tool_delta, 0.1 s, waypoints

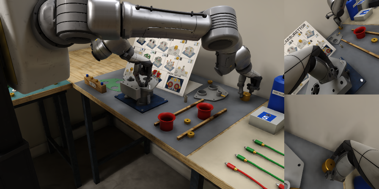R 476 505 1006, 0 100 0, 91 0 42, 24, tips 14 22 134, 16 78 136, 7 47 80, -11 44 71. L 0 427 973, 2 100 2, -87 3 -49, 5, tips 16 -35 134, 17 -63 136, 7 -49 68, -11 -47 60. Base. Camera 537, -1 45 89, 100 2 0

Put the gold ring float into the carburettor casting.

R500500500500500500496t501504500i501495499m500500499r500500499 L500500498500501500511t499507500i499490499m500501504r500501505
